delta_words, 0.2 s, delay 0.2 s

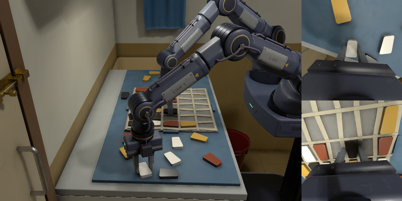R 76 613 1044, 7 100 0, -7 0 -100, 40. L -32 620 693, 0 100 0, 95 0 30, 35. Base. Camera 650, -1 48 88, 100 2 0

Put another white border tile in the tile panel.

R left 25 up 28 away 20 tipleft 2 L right 13 up 38 away 37 cw 14 close 35
